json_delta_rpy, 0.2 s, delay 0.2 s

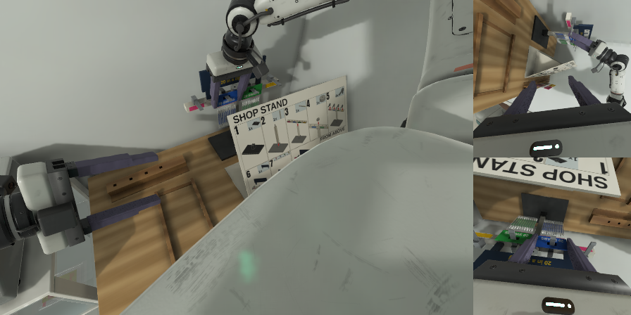R 520 -417 221, 35 -10 -93, 29 96 0, 75. L 394 -94 251, -11 -92 -38, 24 -39 89, 85. Base. Head -46 50. Camera 124 -55 574, 45 -46 -76, -72 -70 0

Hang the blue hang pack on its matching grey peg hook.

{"right": {"position": {"x": -1.8, "y": 1.3, "z": 3.8}, "grip": 0.63}}
